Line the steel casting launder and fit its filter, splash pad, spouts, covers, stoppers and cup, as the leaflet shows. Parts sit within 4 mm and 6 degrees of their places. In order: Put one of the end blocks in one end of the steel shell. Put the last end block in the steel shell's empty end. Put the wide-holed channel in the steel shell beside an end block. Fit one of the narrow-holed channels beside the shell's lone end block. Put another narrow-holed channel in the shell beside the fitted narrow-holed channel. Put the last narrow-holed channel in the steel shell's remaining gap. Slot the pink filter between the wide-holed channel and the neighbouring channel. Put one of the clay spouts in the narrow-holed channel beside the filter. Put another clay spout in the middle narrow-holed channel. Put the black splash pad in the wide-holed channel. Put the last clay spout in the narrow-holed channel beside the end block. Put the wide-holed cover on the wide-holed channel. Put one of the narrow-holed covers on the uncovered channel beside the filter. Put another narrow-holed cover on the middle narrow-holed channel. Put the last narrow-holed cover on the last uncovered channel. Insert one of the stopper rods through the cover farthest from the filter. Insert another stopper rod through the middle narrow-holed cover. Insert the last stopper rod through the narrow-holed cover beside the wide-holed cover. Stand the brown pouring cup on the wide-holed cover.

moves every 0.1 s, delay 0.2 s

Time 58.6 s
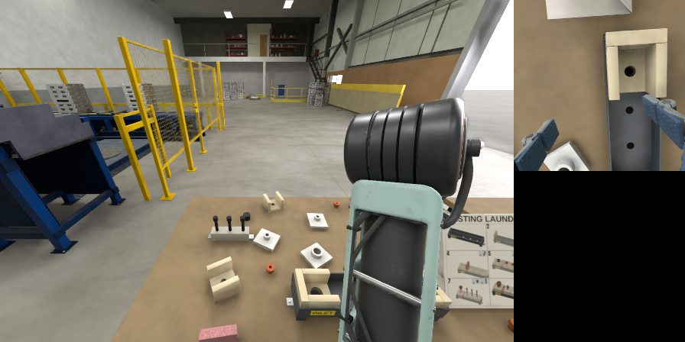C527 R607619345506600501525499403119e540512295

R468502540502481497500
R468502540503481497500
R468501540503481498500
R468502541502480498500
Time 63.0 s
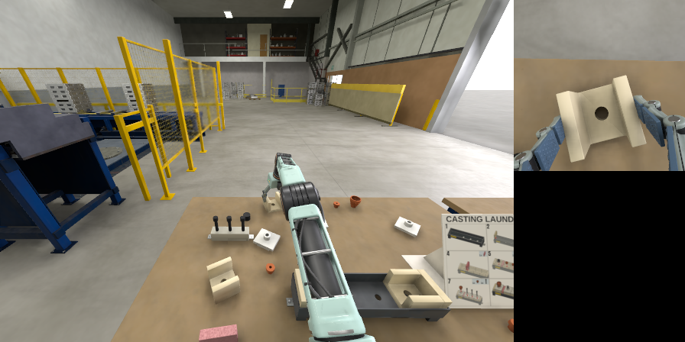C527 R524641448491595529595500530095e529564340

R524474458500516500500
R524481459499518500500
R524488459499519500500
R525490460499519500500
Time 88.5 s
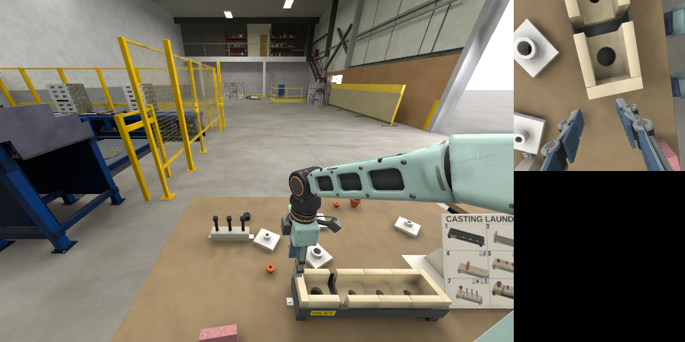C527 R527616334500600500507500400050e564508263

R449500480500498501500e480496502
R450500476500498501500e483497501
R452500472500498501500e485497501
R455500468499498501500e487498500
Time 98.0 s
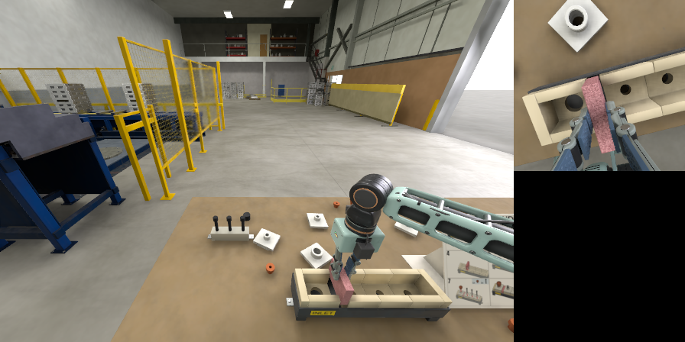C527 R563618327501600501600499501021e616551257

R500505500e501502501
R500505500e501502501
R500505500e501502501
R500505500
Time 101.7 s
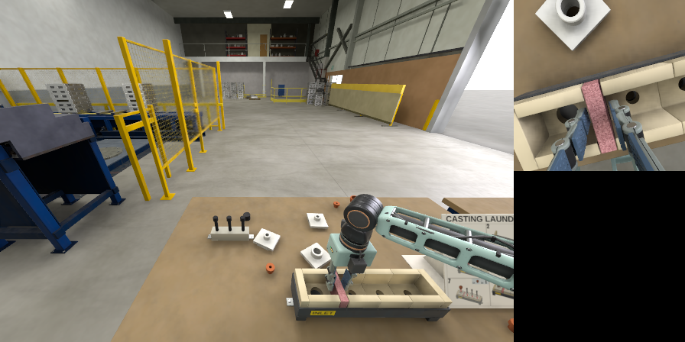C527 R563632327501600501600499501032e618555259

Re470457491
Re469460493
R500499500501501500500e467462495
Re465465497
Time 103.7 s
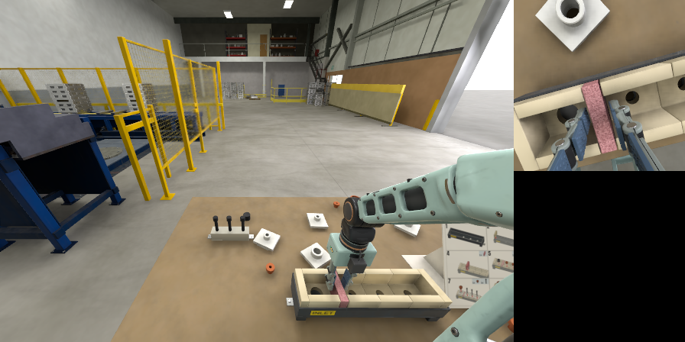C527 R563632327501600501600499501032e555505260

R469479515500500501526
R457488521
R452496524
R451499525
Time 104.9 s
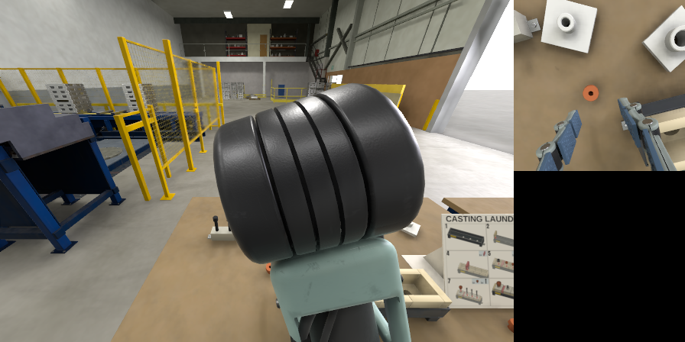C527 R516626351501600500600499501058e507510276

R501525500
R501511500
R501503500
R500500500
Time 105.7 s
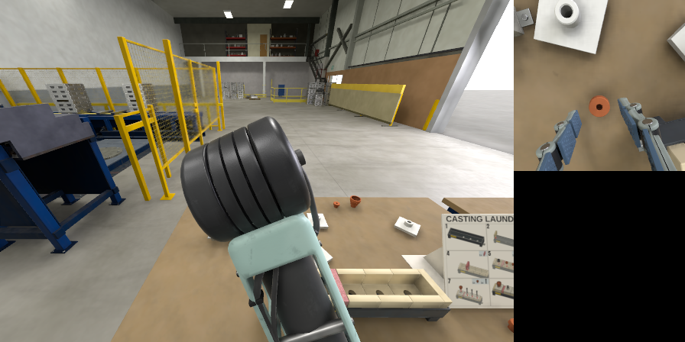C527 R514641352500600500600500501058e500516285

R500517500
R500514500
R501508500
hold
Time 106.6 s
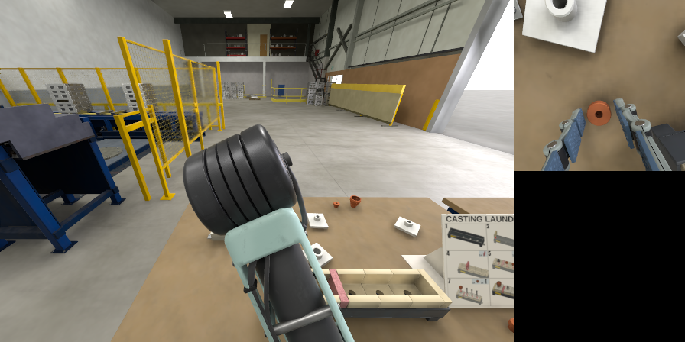C527 R514648351500600500600500501044e498518289

hold
hold
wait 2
R500488500
R500474500
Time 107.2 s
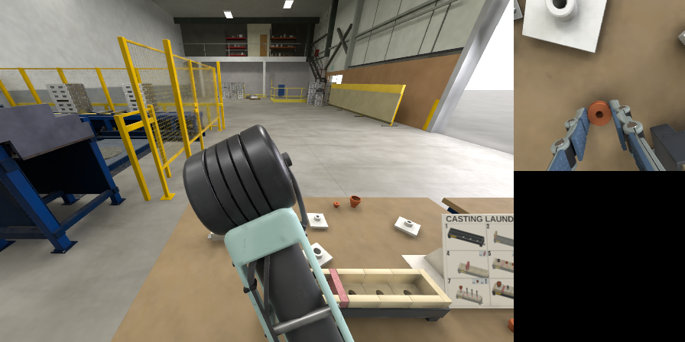C527 R514649351500600500600500501033e498518289

R500460499e510486476
R500452499e514484473
R501448499e520484473
R506450497e525485475
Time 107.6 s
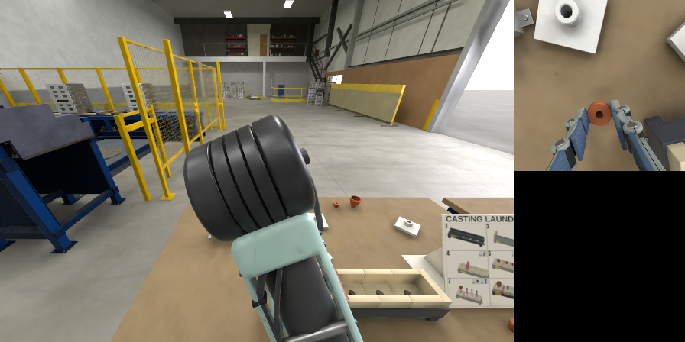C527 R514638351500600501600500501033e501514283

R523465491e530486480
R540482484e535487484
R550495480e538489486
R551499480e538492487
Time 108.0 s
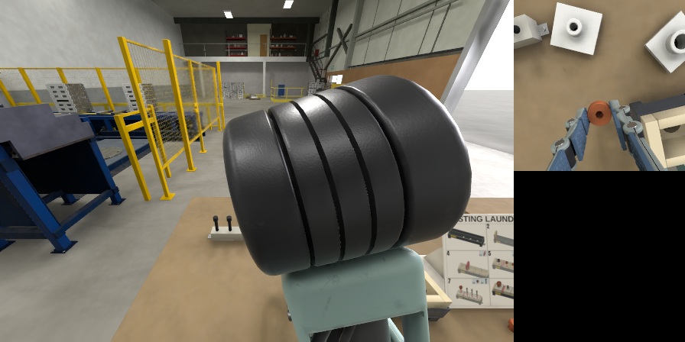C527 R518619350500600501600500501033e513507272

R551501480
R552501479
R551500479
R552500479
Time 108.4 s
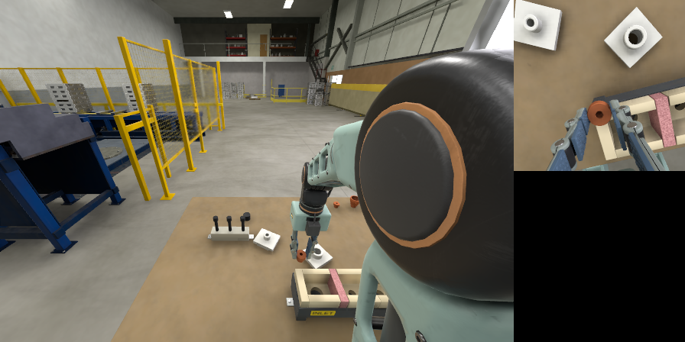C527 R540617341499600501600501501033e531503265

R551501480
R550502480
R545510482
R537520486e513503503
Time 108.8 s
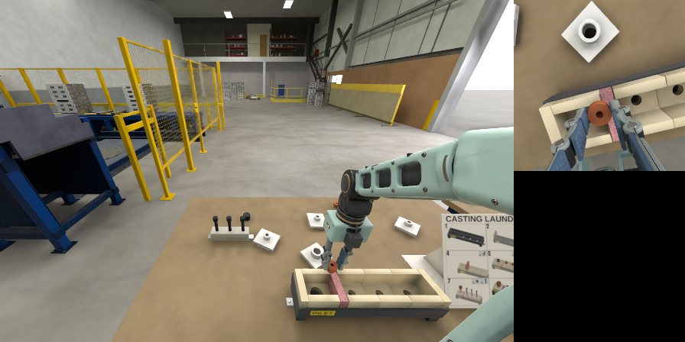C527 R562617333499600501600501501033e552504257

R521528493
R508531498500501499500
R500525501
R499516501
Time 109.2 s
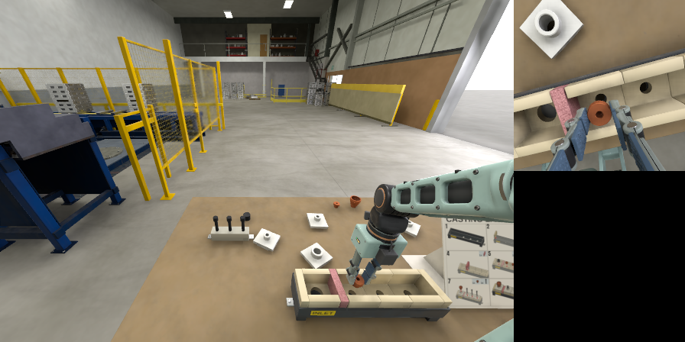C527 R577625327499600500600501501033e560506256

R500507500
hold
hold
hold
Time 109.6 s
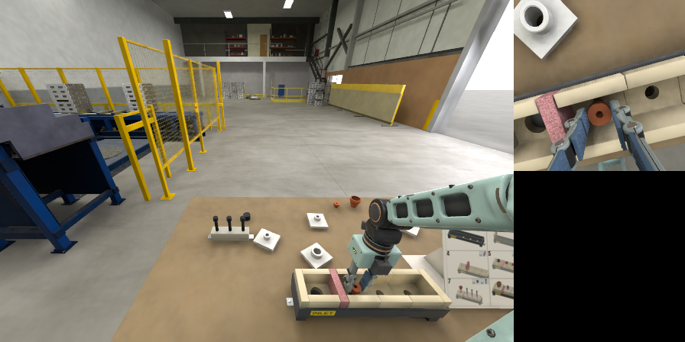C527 R577633327500600501600500501033e566508259

R500501500
R500503500
R499504499
R499504499
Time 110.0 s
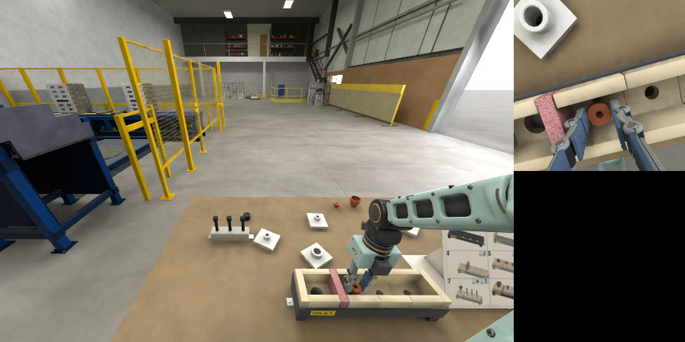C527 R578633327500600501600500501033e566508259

R499504500
R500504500
R500504500
R500505500
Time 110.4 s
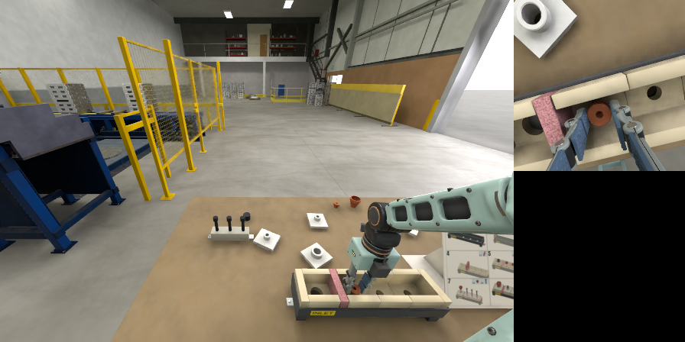C527 R577635327500600501600500501033e567508260

R500505500
R500505500
R500505500
R500505500
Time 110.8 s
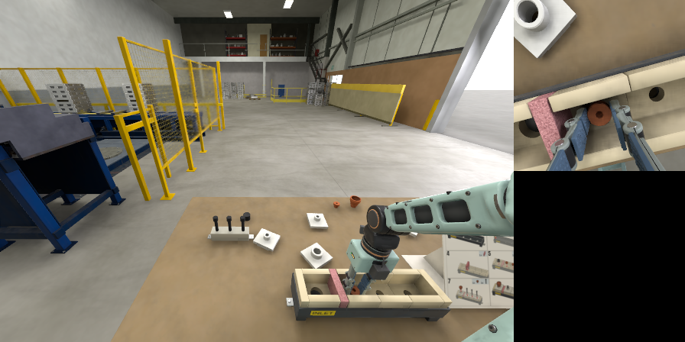C527 R577637327500600501600500501033e569509261

R500504500
R500504500
R500504500
hold
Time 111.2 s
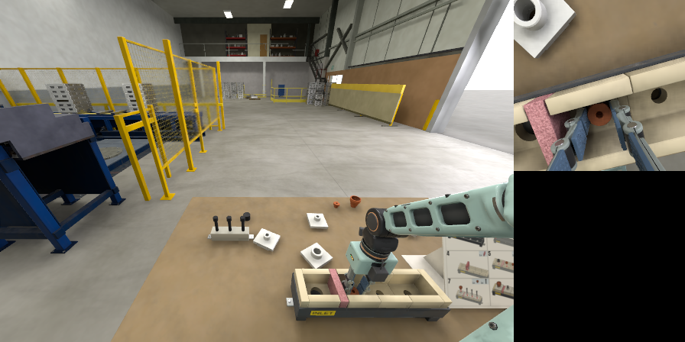C527 R577639327499600501600501501033e571510261

R500500500
hold
hold
hold
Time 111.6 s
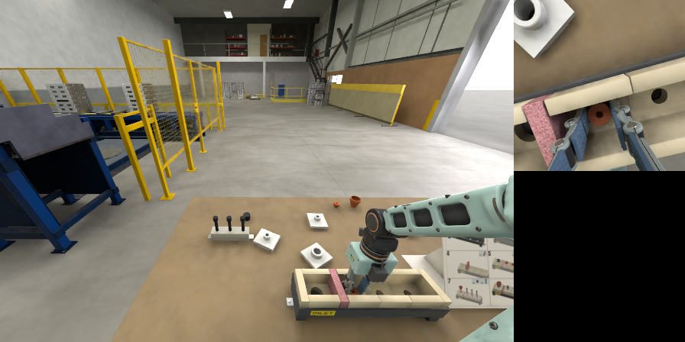C527 R577639327500600501600500500033e571510262

hold
hold
R500500500500500500510
R500500500499500500507
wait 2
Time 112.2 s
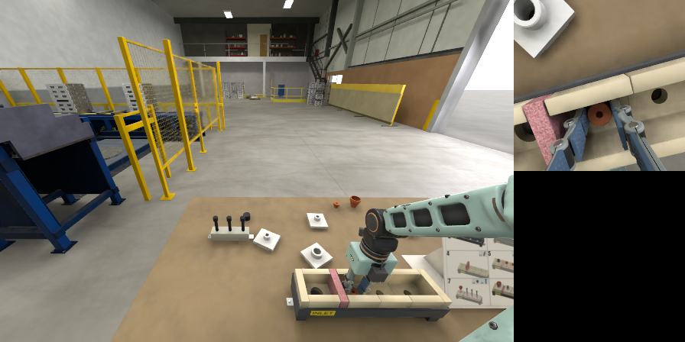C527 R577639327500600501600500501040e571510262

hold
hold
R500488500
R502475500
R511465498
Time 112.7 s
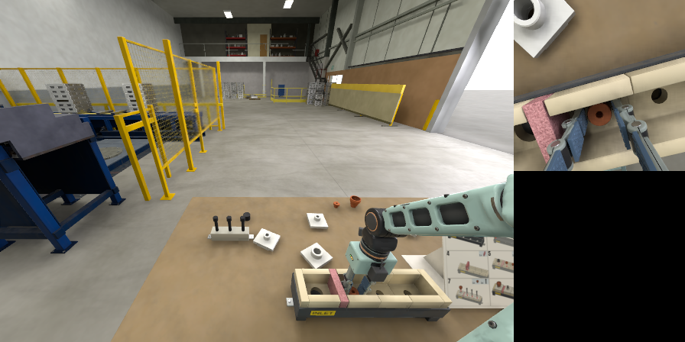C527 R577639327500600500600500501040e571510262

R524462496500500500518
R539471494
R548485492
R555495491
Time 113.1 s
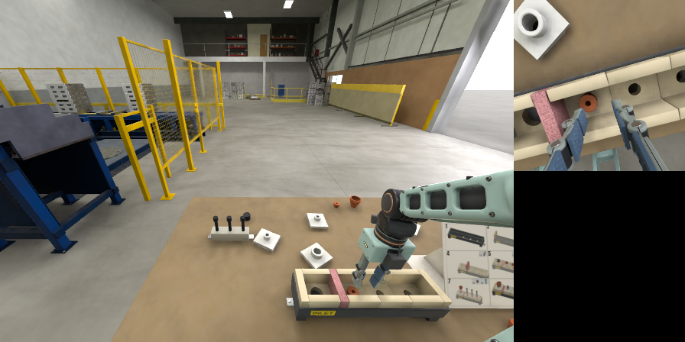C527 R584624326500600500600500500042e563507256

R556499490e531513493
R555500491e529514495
R555500491
R555500491
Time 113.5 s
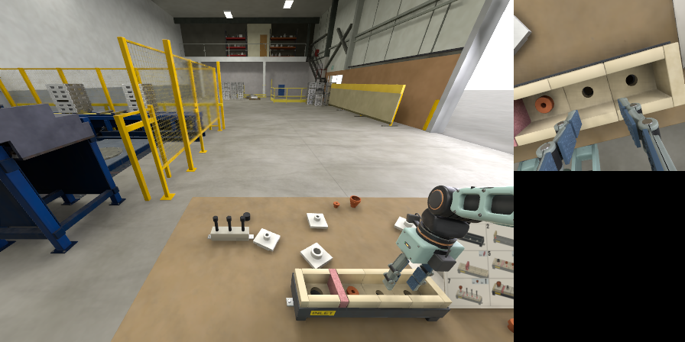C527 R607622322499600500600501501058e574511251

R555500491
R555501491
R555501491e526519501
R555500491
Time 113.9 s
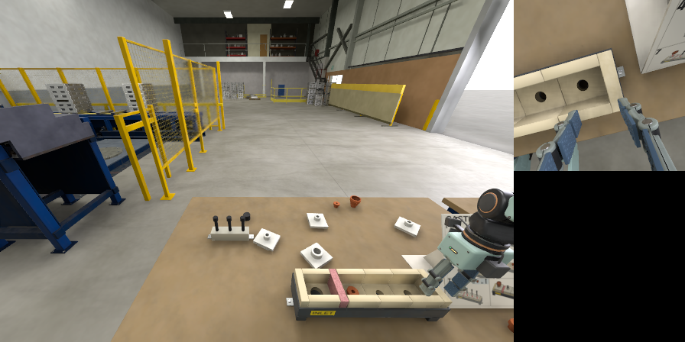C527 R631621319499600500600501501058e587519249

R555500492
R555500491
R555500491500499498500
R555501492
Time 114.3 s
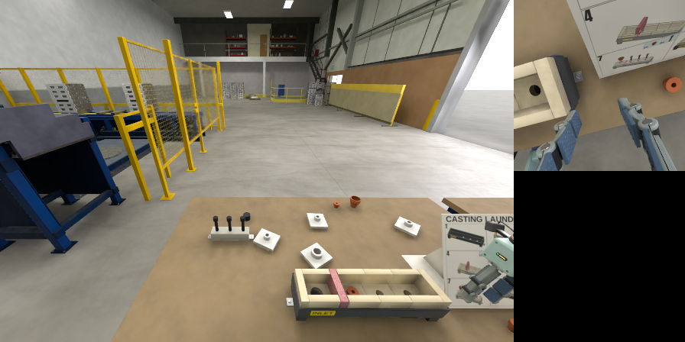C527 R655621315499600500600501501058e599529249

R554502492
R552509493
R548518493
R534532495
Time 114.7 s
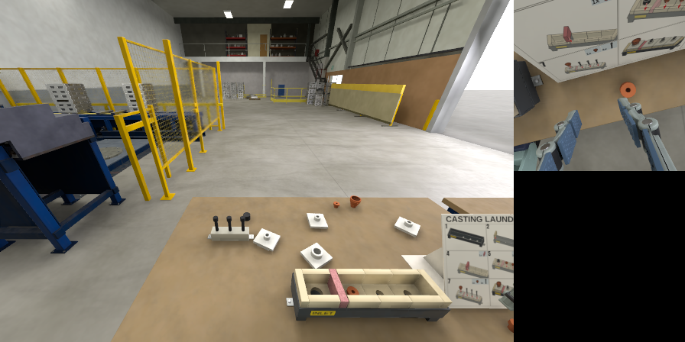C527 R679622312500600500600500501058e611542254

R518540498
R507536500
R502524501
R500512501
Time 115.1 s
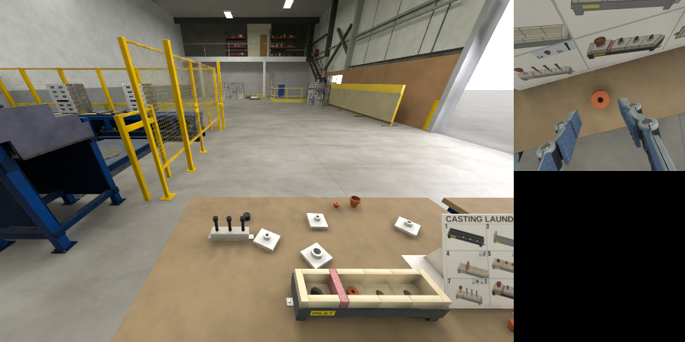C527 R691636310499600500600501501058e619558260

hold
hold
R500499500499500500500
hold
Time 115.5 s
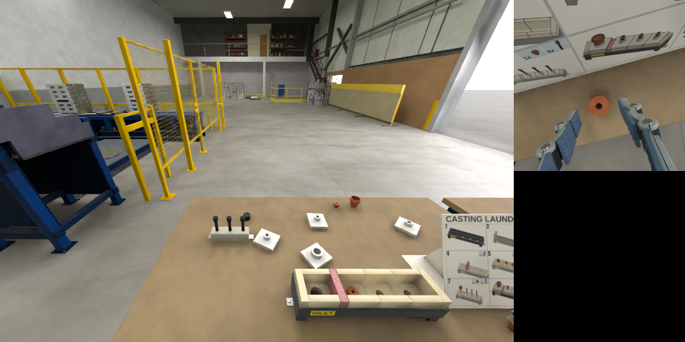C527 R691641310501600500600499501058e620560259

hold
R500509501501501500500
R500517503501501500488
R501520503
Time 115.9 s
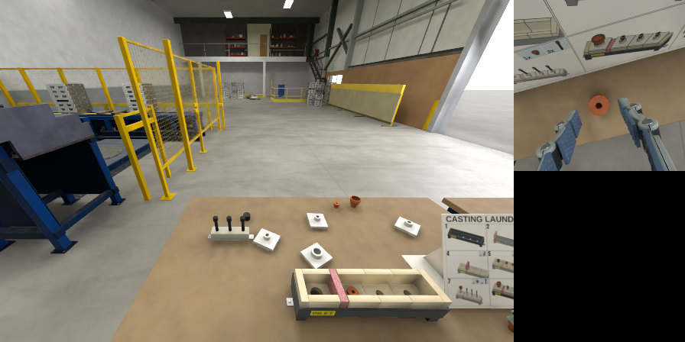C527 R691640310500600499600500501058e620560260

R500516502
R500509500
hold
R500500500
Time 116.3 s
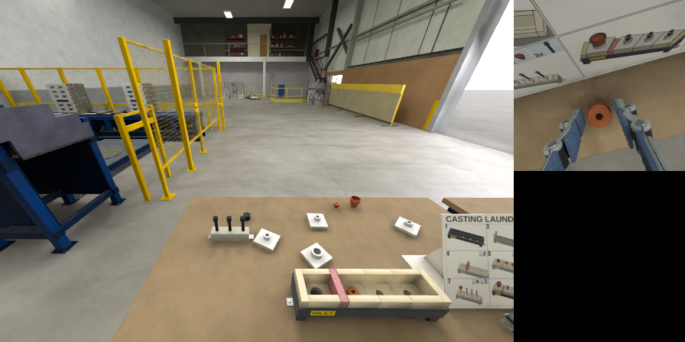C527 R691648311500600500600500500046e621563260

R500500500500500500475
R500500500
hold
hold
hold
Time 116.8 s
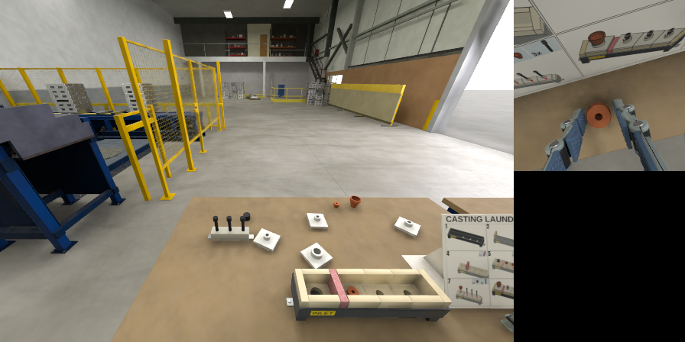C527 R691648311500600500600500500038e621564259

hold
hold
hold
R500489500
R500476500
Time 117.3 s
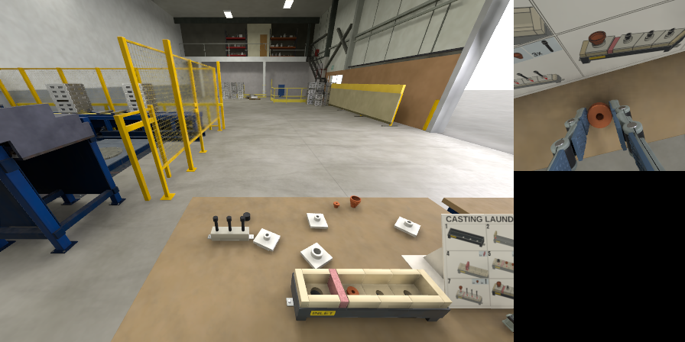C527 R691648311500600500600500500033e621564259

R500460500
R499452501
R494449502
R486453503
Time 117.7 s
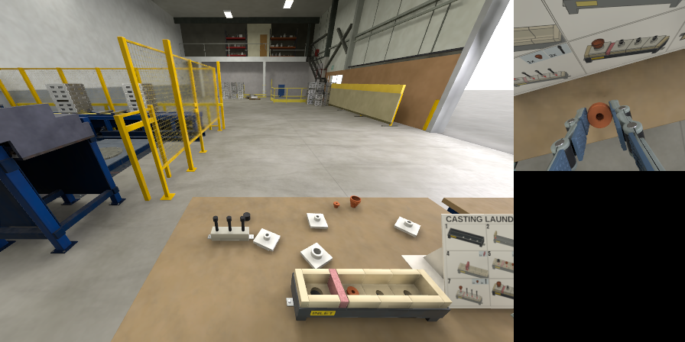C527 R691636311501600500600499500032e620560260

R471466505
R458479507
R450490508
R447496509
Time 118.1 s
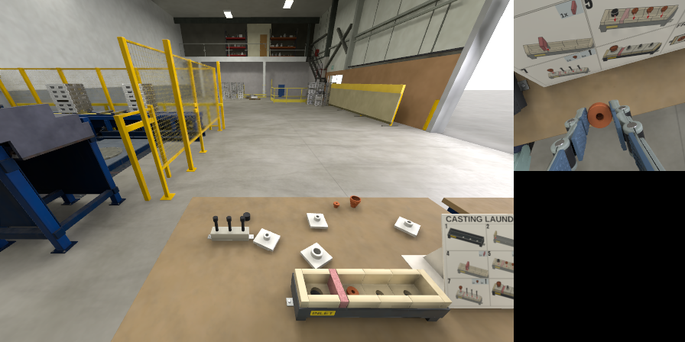C527 R685620312501600500600499500033e615549258

R448499510
R448500510e477474492
R448500510e476475495
R448500510e477477496
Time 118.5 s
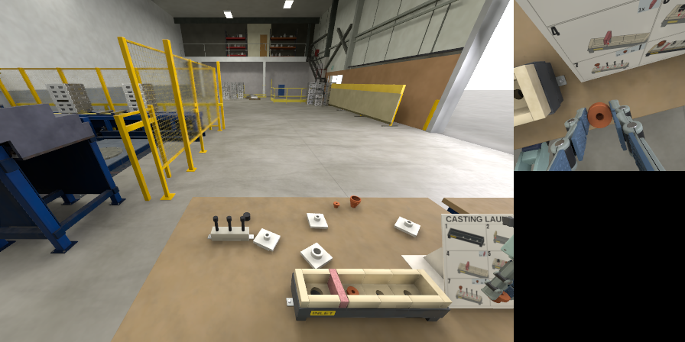C527 R660617316501600500600499500033e605535250

R449499510e477480497
R447499510e476480499
R447499510e476481501
R448500510e476482502
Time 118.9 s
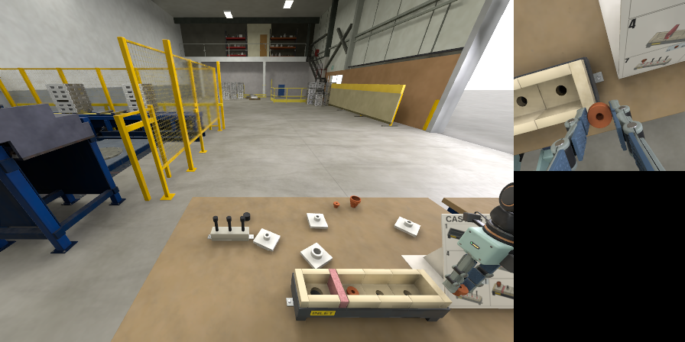C527 R640617320501600500600499500033e594524248

R448501510e476484503
R449504510e477486505
R452513510
R460522508
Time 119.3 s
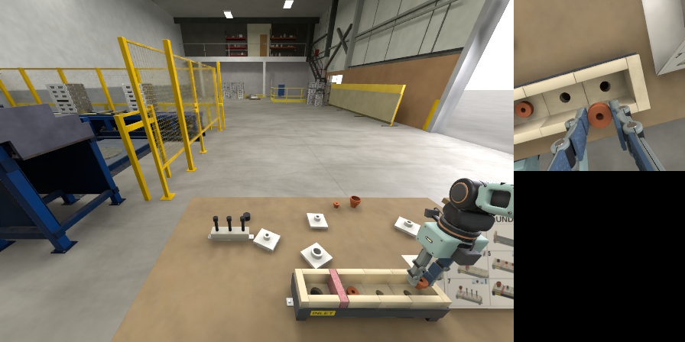C527 R617617324501600500600499500032e583516249

R476526505
R489526502
R497522501
R499516500
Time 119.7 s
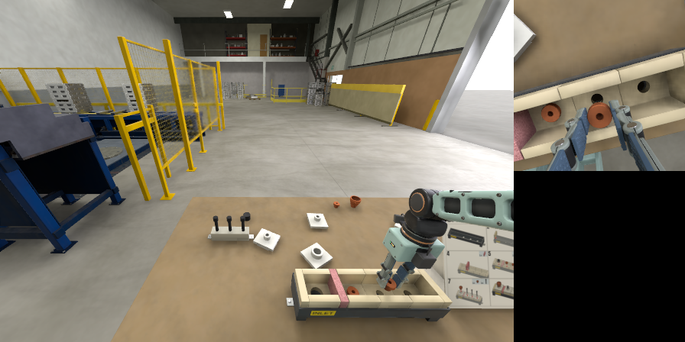C527 R600626327501600499600499501033e579513253

R500507500
hold
hold
R501500500
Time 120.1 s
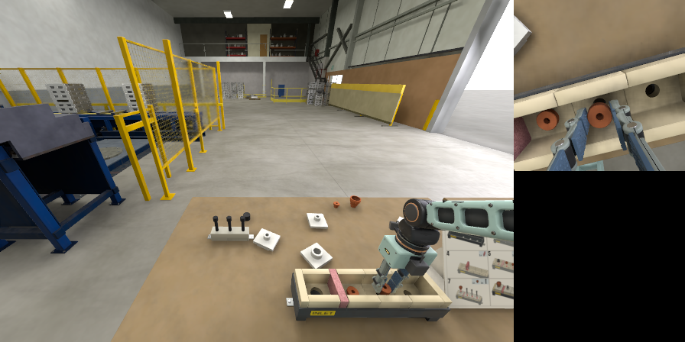C527 R599633327500600500600500501032e583516254

R501502500
R500503500
R500504501
R500504501500500499500
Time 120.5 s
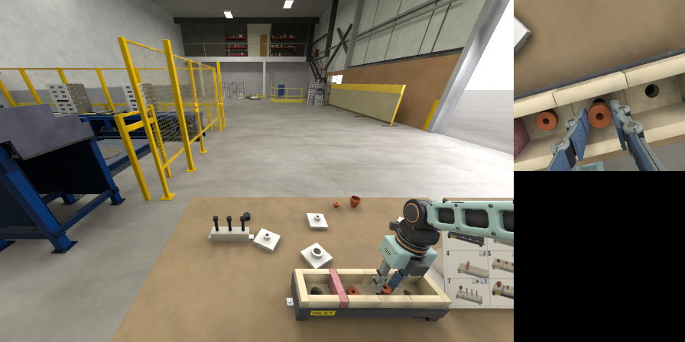C527 R599633327500600500600500501032e583516254

R500504501
R499504501
R499504500
R500504500
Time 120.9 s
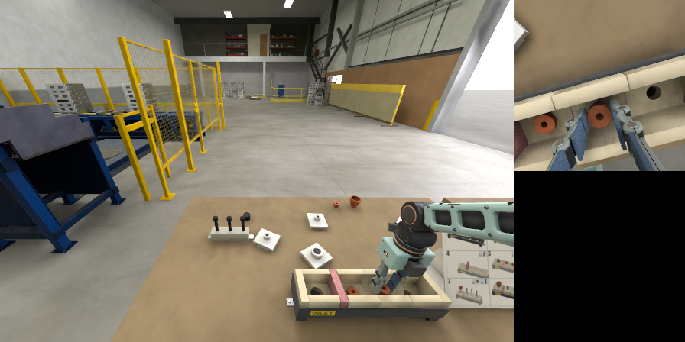C527 R599635327501600500600499501032e584516255

R501505500
R501505500
R500505500
R499504500
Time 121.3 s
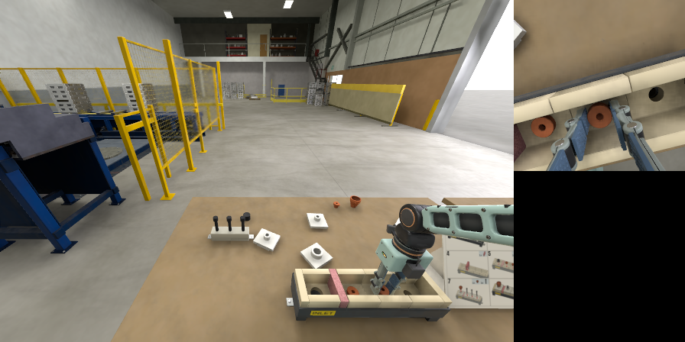C527 R599637327501600500600499501032e585517256

R500505500
R500505500
R500505500
R500504500
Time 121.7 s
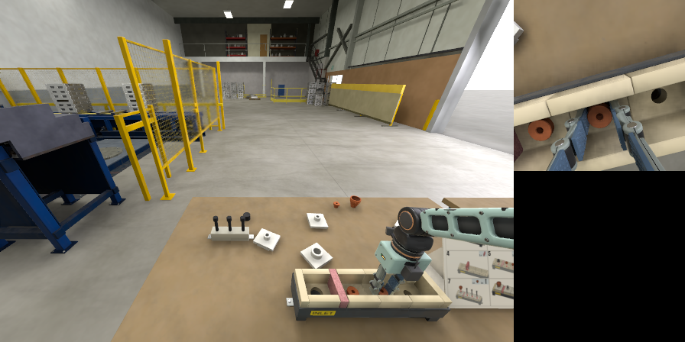C527 R599639327501600500600499501032e586518257

hold
R500500500
hold
hold
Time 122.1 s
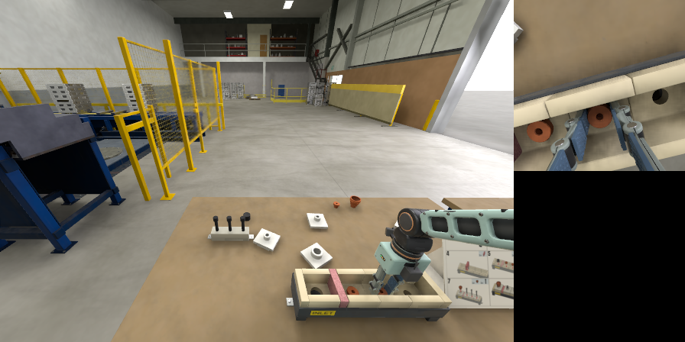C527 R599640327501600500600499501032e587518257

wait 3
R500500500500500500510
R500500500500500500507
hold
hold
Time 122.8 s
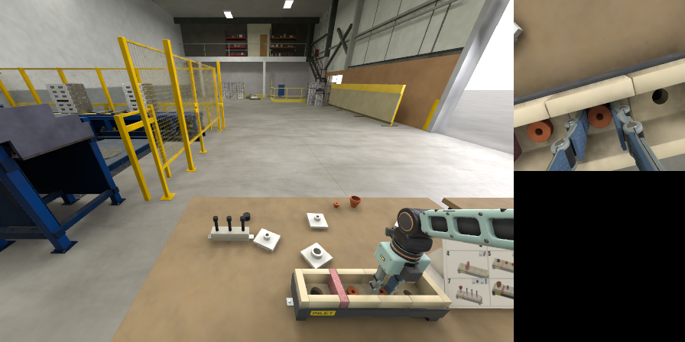C527 R599640327501600500600499501033e586518257

hold
hold
R500488500
R500474500
R496461503
